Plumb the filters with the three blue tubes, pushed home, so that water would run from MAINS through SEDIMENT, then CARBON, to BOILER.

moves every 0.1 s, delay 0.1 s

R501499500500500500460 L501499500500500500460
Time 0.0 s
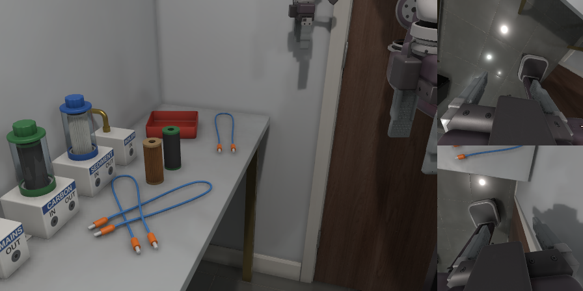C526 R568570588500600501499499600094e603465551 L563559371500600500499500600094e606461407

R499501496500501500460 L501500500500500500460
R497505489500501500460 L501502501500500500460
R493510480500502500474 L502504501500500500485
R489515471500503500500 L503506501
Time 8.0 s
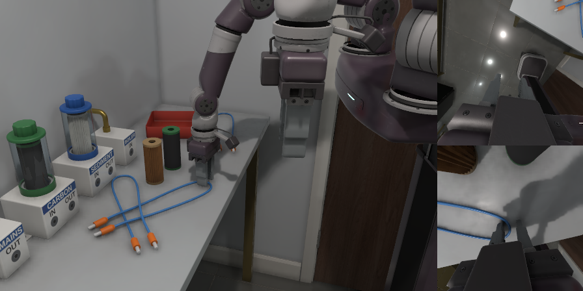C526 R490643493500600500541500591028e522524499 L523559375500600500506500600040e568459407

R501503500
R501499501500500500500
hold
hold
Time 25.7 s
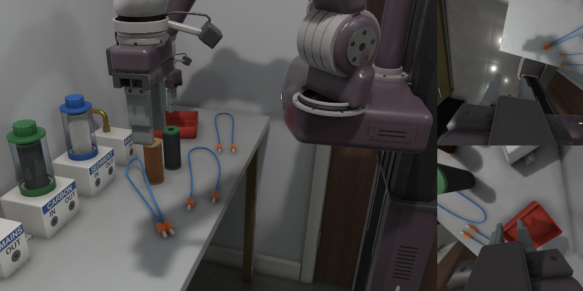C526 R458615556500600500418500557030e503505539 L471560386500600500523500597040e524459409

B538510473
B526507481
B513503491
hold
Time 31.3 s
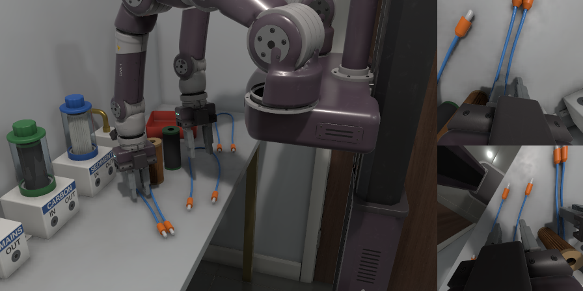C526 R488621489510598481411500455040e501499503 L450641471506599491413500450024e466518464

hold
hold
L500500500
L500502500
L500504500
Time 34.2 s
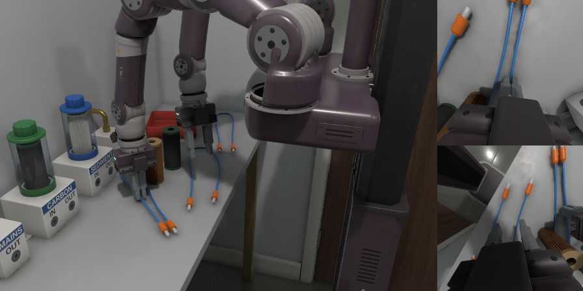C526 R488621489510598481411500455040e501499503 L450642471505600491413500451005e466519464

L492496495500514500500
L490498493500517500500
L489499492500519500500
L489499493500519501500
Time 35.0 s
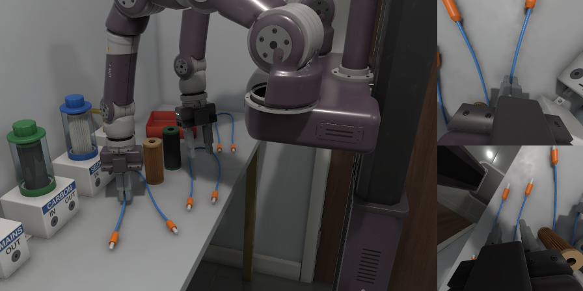C526 R488621489510598481411500455040e501499503 L442640466500600490400500496005e463518459

L491501493499516500500
L494503495500512500500
L496506498500507501500
L498509499500504500525
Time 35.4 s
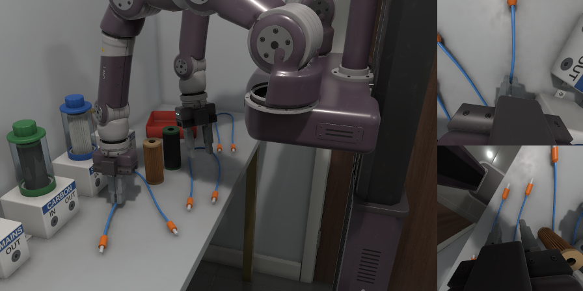C526 R488621489510598481411500455040e501499503 L438641463498600490402500519005e461519457

L500506500
hold
hold
hold
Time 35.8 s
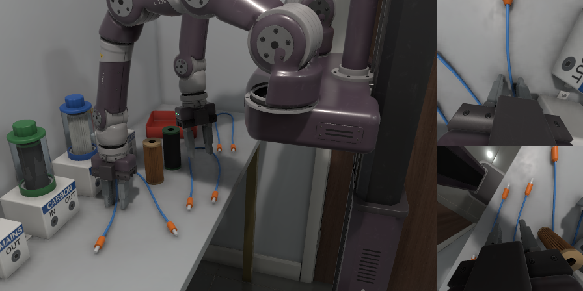C526 R488621489510598481411500455040e501499503 L437643463498600490403500522030e461521457

hold
R500500497 L501491499500500501510
R497502491 L501483497
R492505478 L499478489499501500500
R488508465 L496478479498502500500
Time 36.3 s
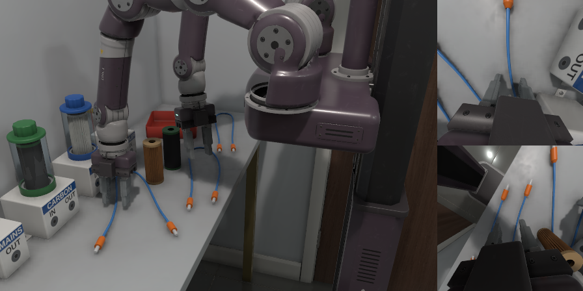C526 R487622488510598481411500455040e501499502 L437640463497599490403499522040e461518457

R484510454 L493484470497502501500
R481511449 L491491464496502501500
R480512447 L490495461496503501500
R481511449 L491497461496503501500
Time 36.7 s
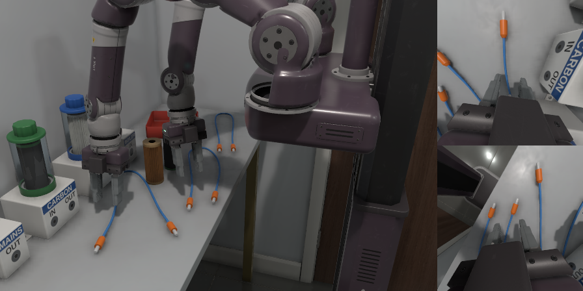C526 R480626470510598482411501455040e497505489 L434634451495599487403499525040e460512450

R482511451499500501500 L491497463496503501500
R484509456 L492497467496502501500
R488507467 L494498475497502501500
R492504477 L496499483
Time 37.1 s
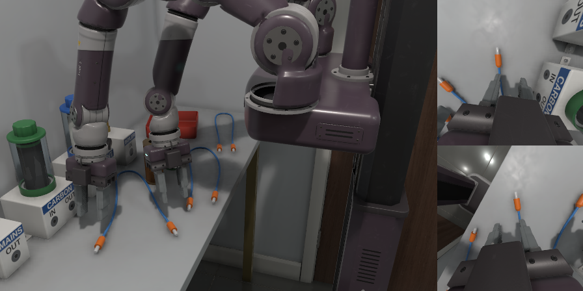C526 R472631450510598482411501454040e495514477 L430633436494598483404499529040e459511440

R496502489 L499499492498501500500
R499500496 L500498498
hold
hold
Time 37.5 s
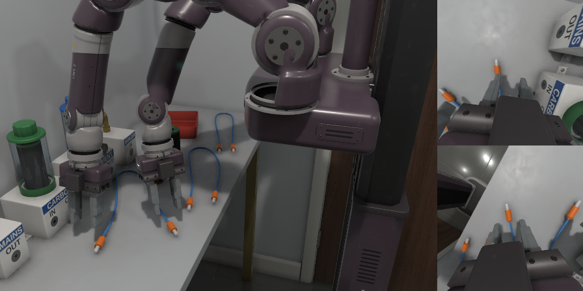C526 R470633444509598482411500455040e495517474 L429633431494598481405500531040e458512437

R501499501
hold
R502499501 L504495500500497501500
R504499501 L508487499500492500500
R505499500 L512484499500487500500
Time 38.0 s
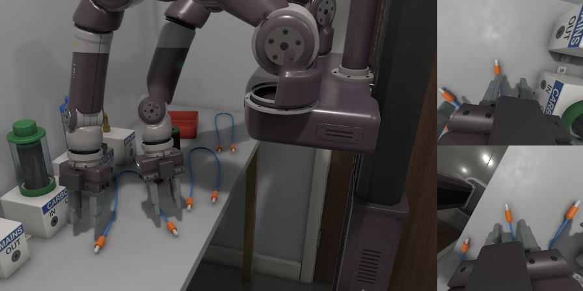C526 R470632444509598481411500455040e495517474 L429632431493598480404499529040e458511437

R506499499 L517490498500483500500
R505499499 L515501499500485500500
L508512500
L503514500
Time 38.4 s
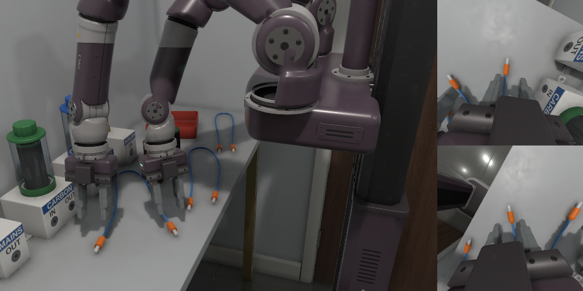C526 R471632443509598481411500455040e496517473 L434629430497598480400499509040e460507437

L501508500500500500500
hold
hold
hold
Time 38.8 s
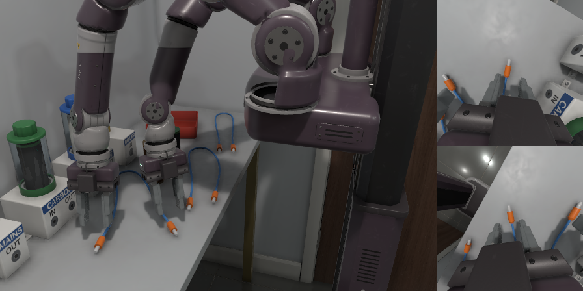C526 R471632443509598481411500455040e496517473 L434633430498598480400500507040e460511437

hold
R501505498500499500496 L503505499500500500496
R501512497 L505512497
R501519496 L506519496
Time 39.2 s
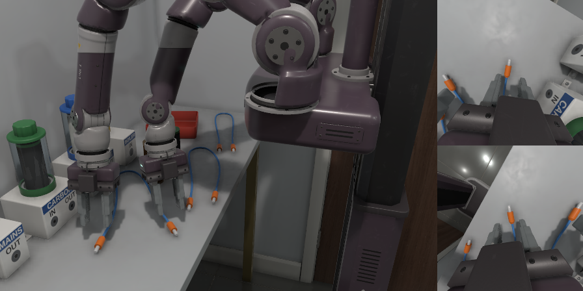C526 R471633443509598481411500454037e496518473 L435633430498598480400499507036e459512437

R501523497 L504522496
R502520499 L503519498
R501513500 L502513500500500500500
R501506500 L502506501
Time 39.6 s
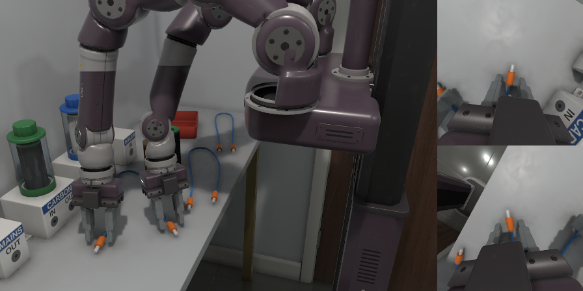C526 R471642441510598482411500454036e495526471 L436642428498598480400500507036e459519436

R501502501500500501464 L501502501499500500464
hold
R502502501
hold
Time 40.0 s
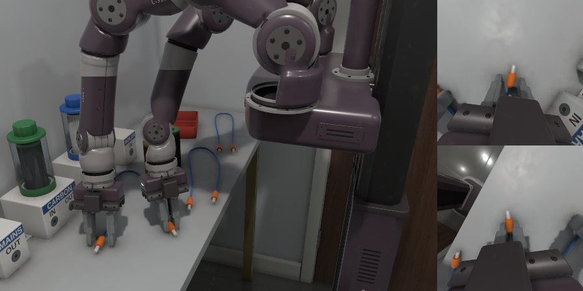C526 R471643441509598482411499454015e495527471 L437644428499598479400500507036e458521437

hold
hold
hold
hold
R502501501 L501499500
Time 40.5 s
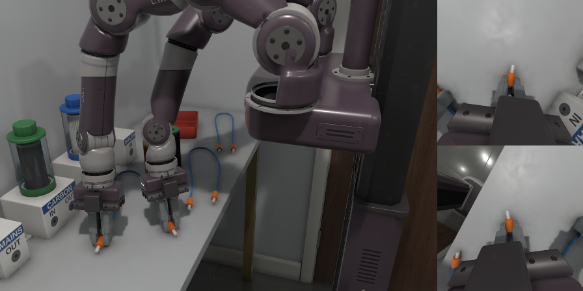C526 R471643441509598481411499454014e495527471 L437644428499598479400500507014e458521436

R503493501 L501492500
R503483502500501499500 L501481500500501500500
R504467503500504498500 L501466500500502500500
R507455505501508497500 L500456499500505500500
